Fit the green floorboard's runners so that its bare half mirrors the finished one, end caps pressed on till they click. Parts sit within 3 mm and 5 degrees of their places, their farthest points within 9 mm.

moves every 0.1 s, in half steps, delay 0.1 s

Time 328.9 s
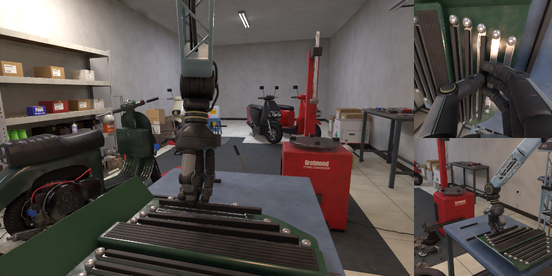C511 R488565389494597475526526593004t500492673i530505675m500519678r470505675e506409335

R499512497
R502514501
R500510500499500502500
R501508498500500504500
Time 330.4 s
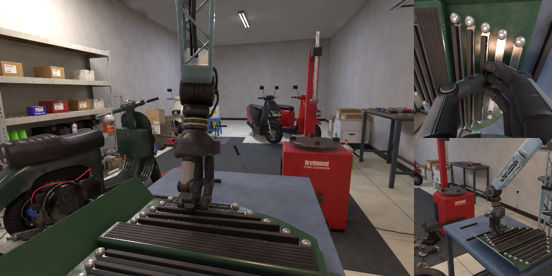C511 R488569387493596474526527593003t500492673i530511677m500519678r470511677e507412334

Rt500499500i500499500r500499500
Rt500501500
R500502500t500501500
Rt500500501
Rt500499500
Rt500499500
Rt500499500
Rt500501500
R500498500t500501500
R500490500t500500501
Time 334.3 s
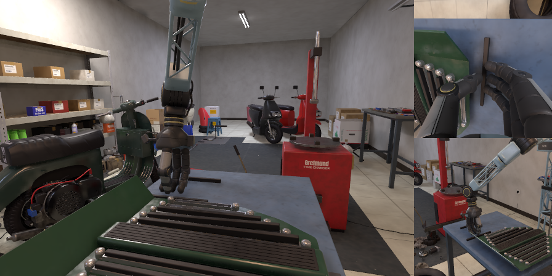C511 R470572423493597475526526593008t500487676i530512678m500519678r470512678e508425364

R500518500
R500518500
R502514501
R502508501
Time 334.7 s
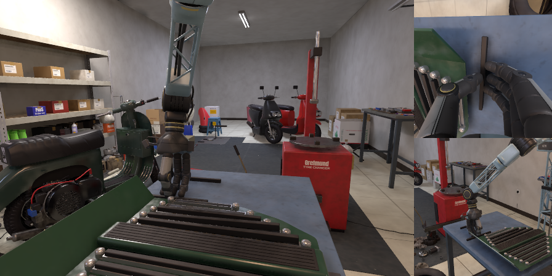C511 R470576424493597475526526593008t500487676i530512678m500519678r470512678e508428365

hold
Rt500499500
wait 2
Rt500504498i500488495r500488495
Rt500521488
Ri500488495r500488494
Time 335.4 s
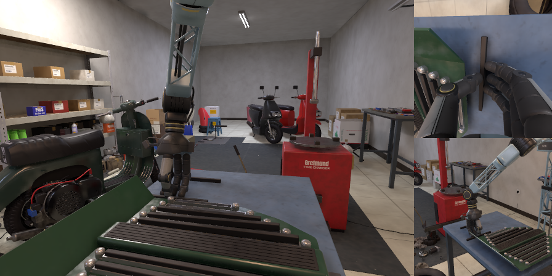C511 R470576424493597475526526593008t500487675i530511678m500519678r470511677e508428366

Ri500488494r500488494
Ri500488494r500488494
Rt500515491r500488494
hold
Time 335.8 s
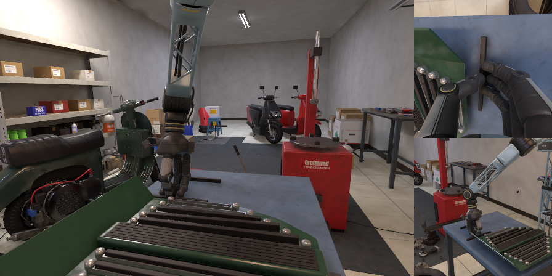C511 R470576424493597475526526593003t500492673i530506675m500519678r470506675e508428366

hold
hold
R500494500
R500482500
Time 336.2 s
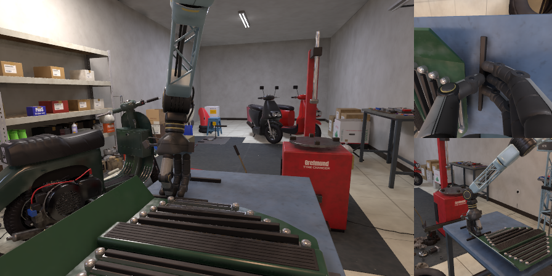C511 R470576424493597475526526593003t500492673i530506675m500519678r470506675e508428366

R504464497e492474485
R509452491e490460476
R520450479e488454467
R533458468e489452460
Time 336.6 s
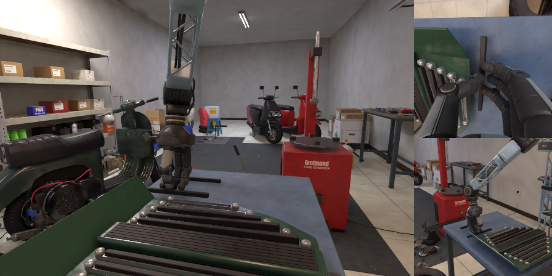C511 R471569423492597475526526593003t500492673i530506675m500519678r470506675e507423363

R549474454e492458451
R560486442e494466447
R569496435e497474446
R566498435e499478452
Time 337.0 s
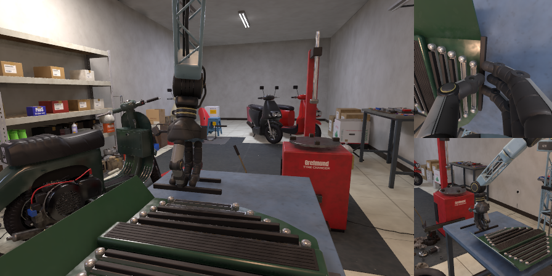C511 R481564413492597475527526593003t500492673i530506675m500519678r470506675e505414354

R556500446e500482457
R548502457e501492469
R532504469e501498476
R522504480
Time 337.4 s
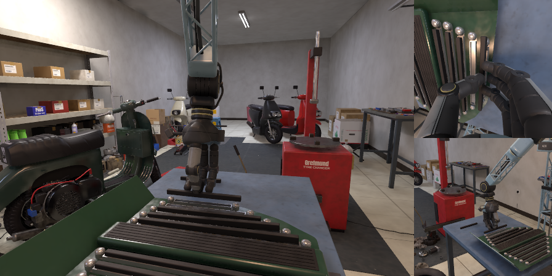C511 R492564403492597476527526593003t500492673i530506675m500519678r470506675e505411345

R513504489
R504500497498500499500
hold
hold
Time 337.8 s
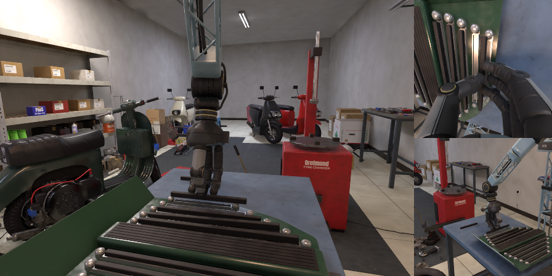C511 R494565401493597475527526593003t500492673i530506675m500519678r470506675e505410343

hold
R498500487t500513493
R493502476499500497500
R488504467
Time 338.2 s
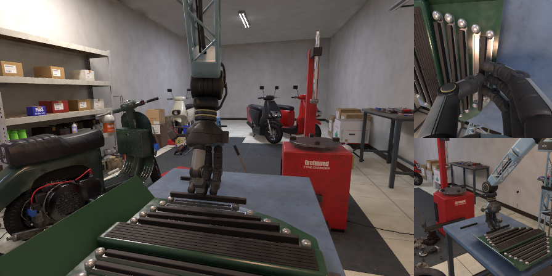C511 R494565399493596475527526593003t500492673i530506675m500519678r470506675e505410343

R488504471
R494508481
R498510492e502512492
R501514498
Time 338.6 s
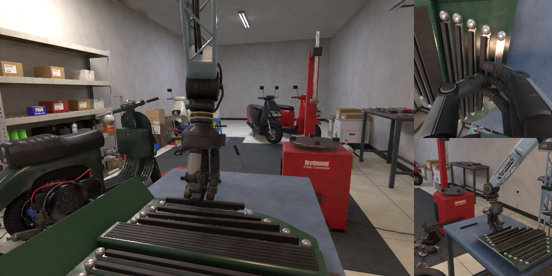C511 R492566394494597475527526593003t500492673i530505675m500519678r470505675e506410340

R500512500
R500510500
R502506501501500503500
hold
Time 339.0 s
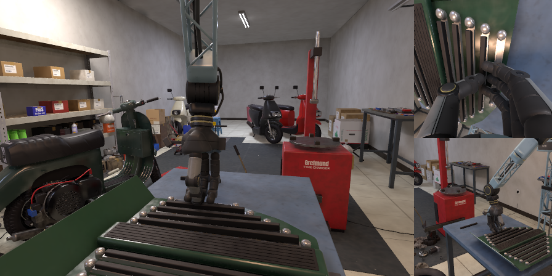C511 R492568394494596474527526593004t500492673i530505675m500519678r470505675e506412340

hold
R500504500
hold
hold
Rt500501500i500508503r500508503
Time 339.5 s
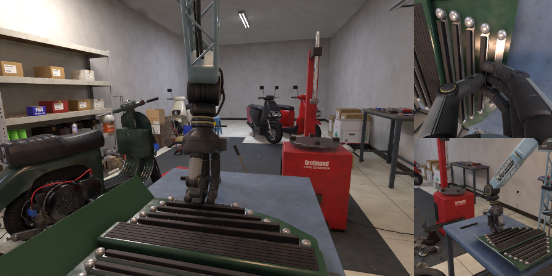C511 R492569394493596475527526593004t500491673i530505675m500519678r470505674e506412340

Rt500501500
Rt500499500
Rt500499500i500507503r500508503
Ri500502501r500502501
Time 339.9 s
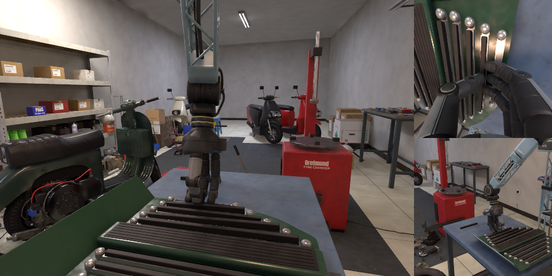C511 R492569394493596475527526593003t500492673i530512678m500519678r470511677e506412340

Ri500499500r500499500
hold
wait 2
R500492500
R500482504
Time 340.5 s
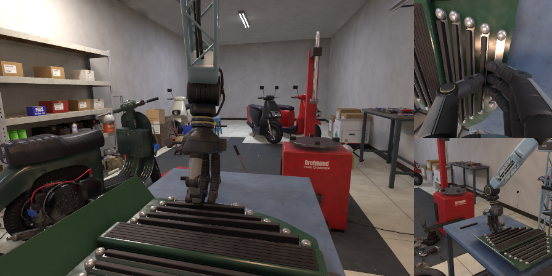C511 R492569394493596475527526593004t500491673i530512678m500519678r470512678e506412340

R499472520
R501472541e497488519
R501480571e496504546
R501490596r500500501e496516571
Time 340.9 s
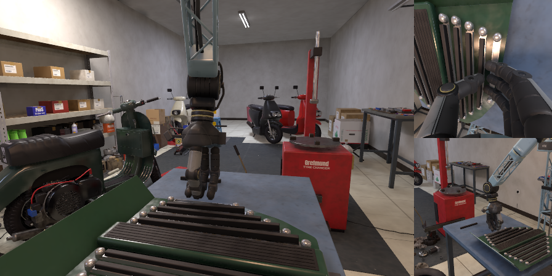C511 R492564398493597475527526593004t500491673i530512678m500519678r470512678e505409341

R500496611e498522585
R501500618e502526585
R500500615e505528589
R499500617e509526593
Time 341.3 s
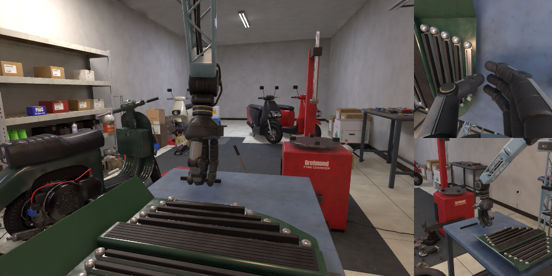C511 R492563418493596475527526593004t500491673i530512678m500519678r470512678e505413356

R501502618e513528591
R501500618e517528591
R502512612i500501500e522538586
R498520606e527542589
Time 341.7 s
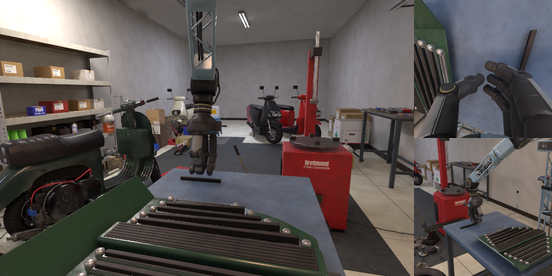C511 R492563442493596474527526593004t500491673i530512678m500519678r470512679e508419375

R500532589e529546581
R499532570e527540564
R502530544e521534541
R499522527
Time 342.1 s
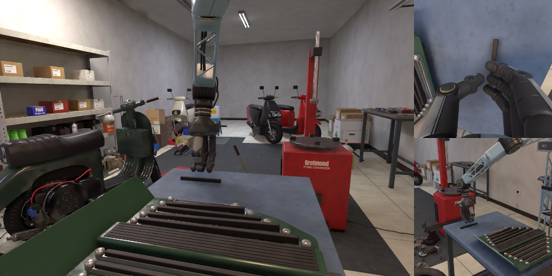C511 R492569460494596474527527593004t500491673i530513678m500519678r470512679e513428391

R500512513
hold
hold
hold
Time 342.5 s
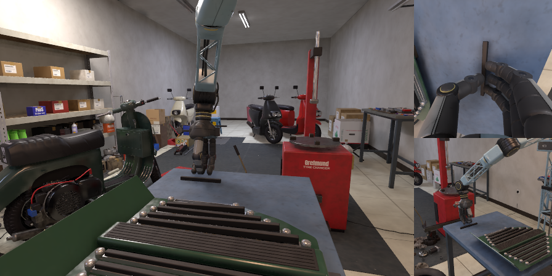C511 R492572464493596474527526593004t500491673i530513678m500519678r470512679e516431395

hold
Rt500496503
hold
hold
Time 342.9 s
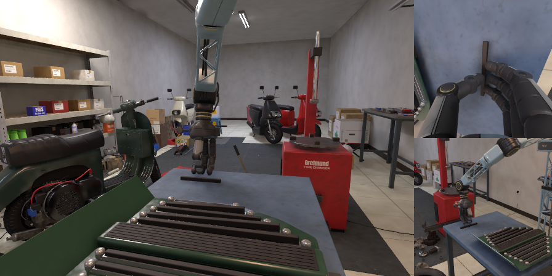C511 R492572464493596475527526593006t500490674i530513678m500519678r470512679e515431395

hold
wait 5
R500506500
R500514500
R500520500
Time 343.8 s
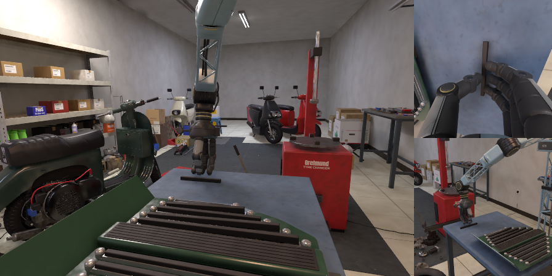C511 R492572464493597475527526593008t500487676i530513678m500519678r470512679e516431395

R500518500
R500516500
R500514500
hold
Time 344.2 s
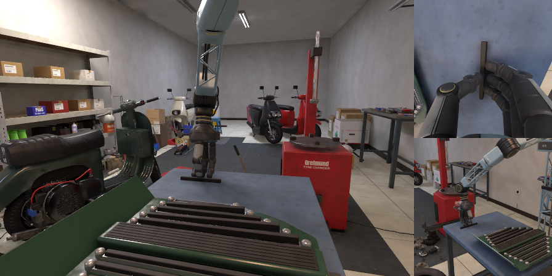C511 R492576464493597475527526593008t500487676i530513678m500519678r470512679e517434396

hold
hold
Rt500502499i500488495r500489495
Rt500520488
Ri500489495r500489495
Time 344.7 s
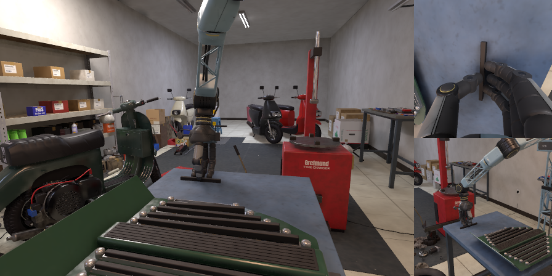C511 R492576464493596475527526593008t500488675i530509677m500519678r470509677e517434396

Rt500519489i500488494r500488494
Ri500488494r500488494
hold
hold
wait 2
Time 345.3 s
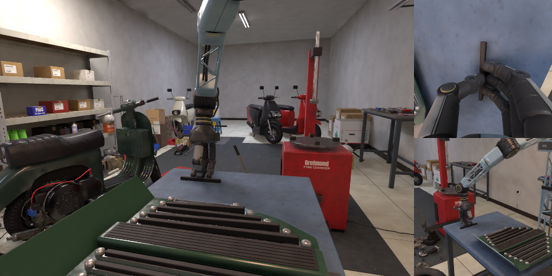C511 R492576464493596475527526593003t500492673i530506675m500519678r470506675e517434396

R500496500
R498484499
R498464495e486476484
R500450487e480462474
R503446472e475456462
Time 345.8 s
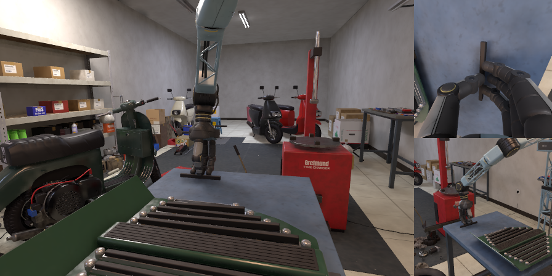C511 R491572464493596475527526593003t500492673i530506675m500519678r470506675e516432395

R503454456e473454452
R506470433e473460436
R508484413e475464428
R509494398e477470420
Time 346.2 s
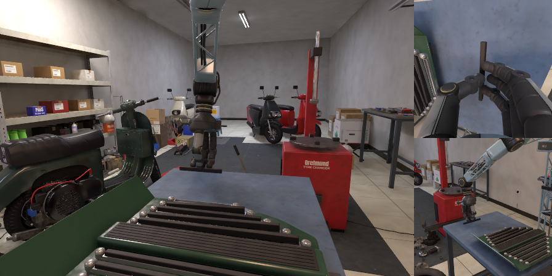C511 R492564453492597475527526593003t500492673i530506675m500519678r470506675e511423386

R509498394e481472417
R511502390e483474416
R510500392e487474418
R508500396e490474420
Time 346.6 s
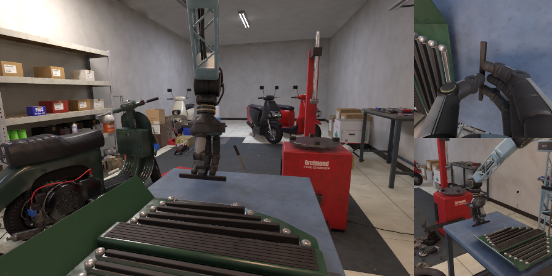C511 R494564432492597475527526593003t500492673i530506675m500519678r470506675e506417369

R509500403e494476426
R507502418e497484442
R508504434e499490450
R504506454
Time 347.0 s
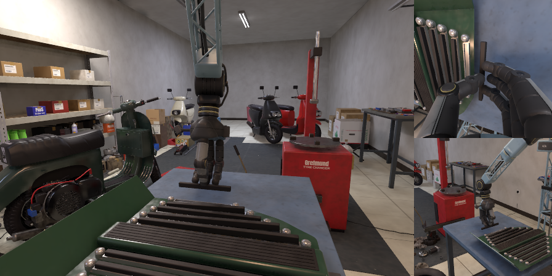C511 R496564414493597475527526593003t500492673i530506675m500519678r470506675e505412354

R503508470
R500504487
hold
hold
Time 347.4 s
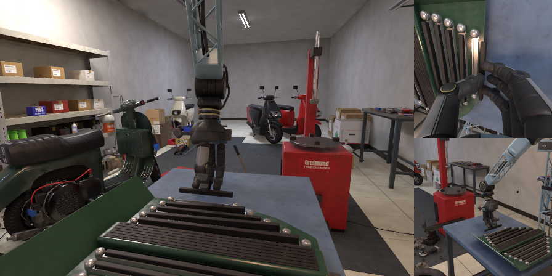C511 R496565408493597475527526593003t500492673i530506675m500519678r470506675e505412349

R500500500
hold
R498500495t500512493
R495500484
R490502472499498497500
R488504467e502500471
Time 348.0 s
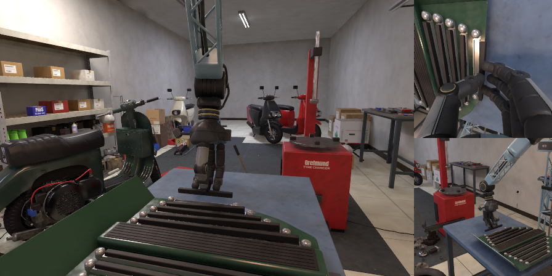C511 R496565407493596475527526593003t500492673i530505675m500519678r470506675e505411349

R490506472r500490495e502508474
R496510486e502512488
R499512497e501508503
R502514501e500508509
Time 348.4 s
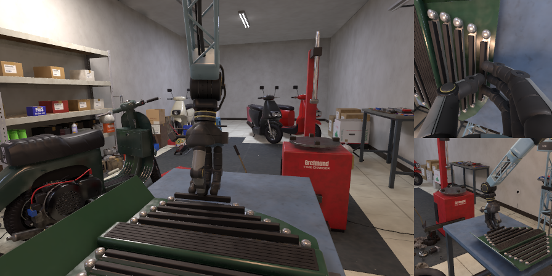C511 R494566402494597475526526593004t500492673i530505675m500519678r470505675e505412344

R500512500e501508503
R503508499501500503500
hold
R502502501501500503500
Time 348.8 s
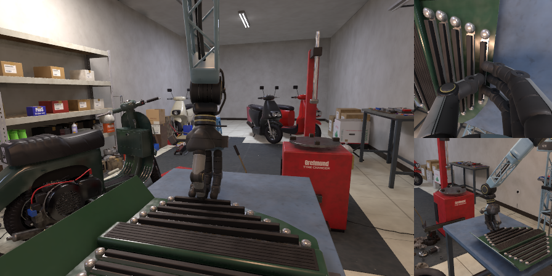C511 R494569402494597475526526593004t500491673i530505675m500519678r470505675e506414345

hold
hold
Rt500500499i500507503r500507503
R500502500t500499500i500508503r500508503
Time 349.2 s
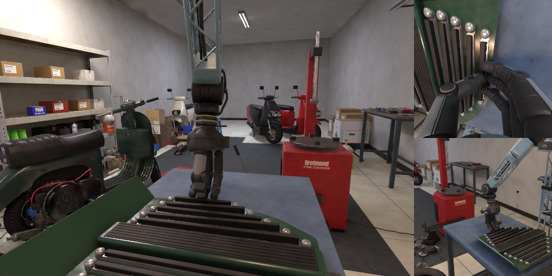C511 R494569402493597475526526593004t500491673i530505675m500519678r470505675e506414345

Rt500500501
Rt500500501i500508503r500508503
Ri500502501r500503501
Ri500499500r500500501
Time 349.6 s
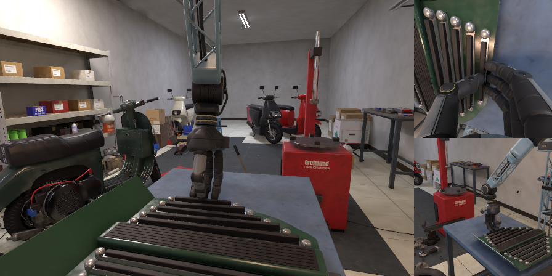C511 R494569402493597475526526593004t500492673i530513678m500519678r470513678e506414345

Rr500498499
Rr500497499
hold
Rr500499500
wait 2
R500494500
R500488500
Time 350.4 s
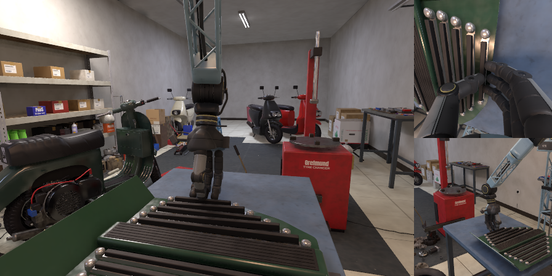C511 R494569402493597475526526593004t500492673i530512678m500519678r470512678e506413345

R500486500505500498500
R501488498513500498500
R500484496521500495500r500501500
R498482495524500493500e510492422
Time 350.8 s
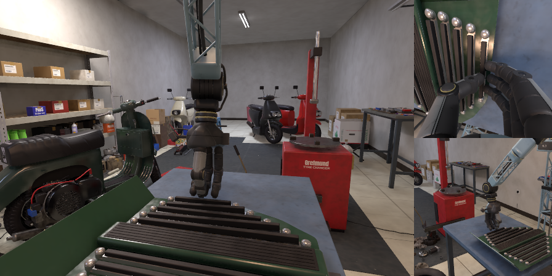C511 R495566402494598480526521594004t500491673i530512678m500519678r470512678e506411342

R497482496525500491500i500501500
R499486497524500493500
R499490497518500496500
R501494498511500497500
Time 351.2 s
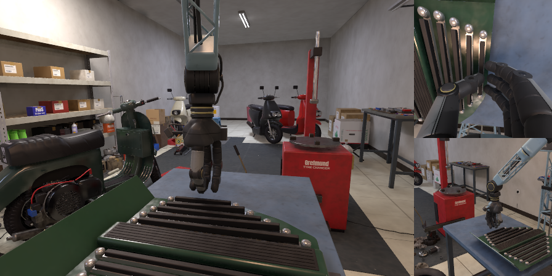C511 R494563402499600496527504596004t500491673i530513678m500519678r470512678e508410328

R502496501505500498500
hold
R500500500
hold
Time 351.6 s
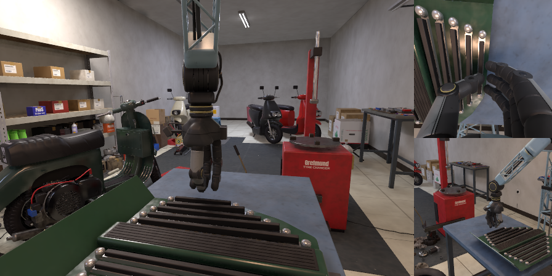C511 R494562402499600500527500596004t500491673i530513678m500519678r470513678e509409324

hold
R500500500500492500500t500487503i500581498m500501501r500582499
R501498498500482500500t500484503i500610480m500504501r500611480
R501498498500466500500t500484502i500599476m500505500e504512488
R501500498500452500500
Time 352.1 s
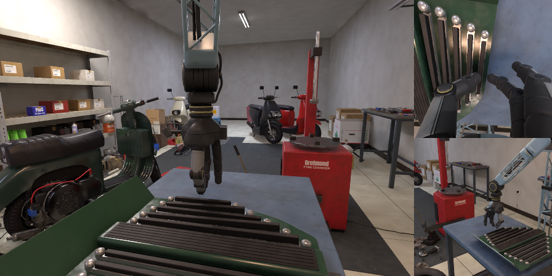C511 R494562402500600500519500598016t500481675i530593677m500520678r470594677e509409323

R499502497500438500500i500518487r500516487
R497500496500432500500i500506495r500506495e508520481
R499500497500428500500m500501500
R501500498502428501500e510526476
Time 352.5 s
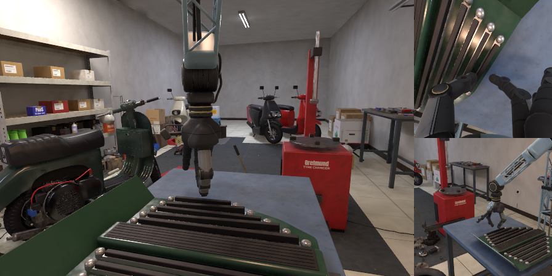C511 R494562401500600499476501597026t500474676i530624657m500524678r470624657e510413320

R501500498502428501500
R499500497500428500500e511522474
R498500499500430500500
R499500497500430500500e511526479
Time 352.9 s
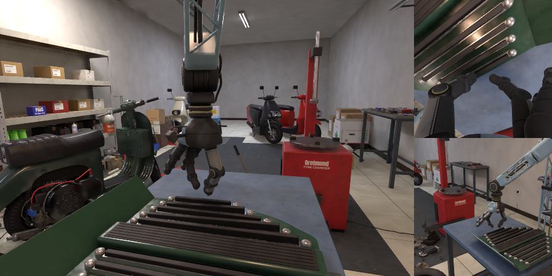C511 R494562401500600500432500573027t500474676i530625657m500524678r470625657e512417315

R499500497500436500500
R501500498500444500500
R500500500500458500500e507518490
R500502500500470500500
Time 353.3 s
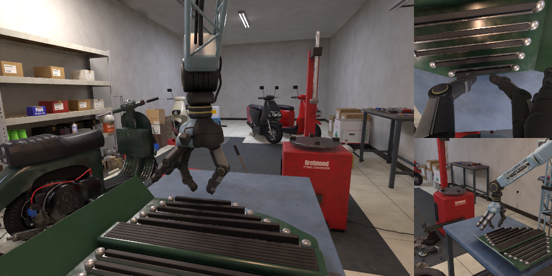C511 R494562400500600500408500538027t500474676i530625657m500524678r470625657e514421312

R501512498500482500500
R501522498500490500500
R502530501
R499532502
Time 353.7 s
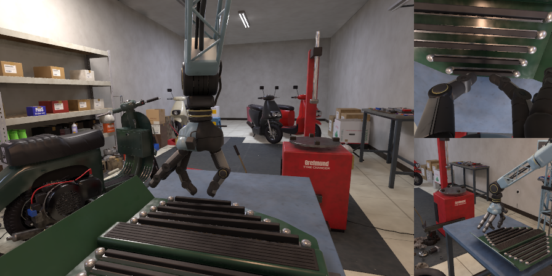C511 R494565400500600500404500527027t500474676i530625657m500524678r470625657e515425311

R500530500e504524505
R500528500
R500526500
Rt500501500i500499501m500496499r500499501
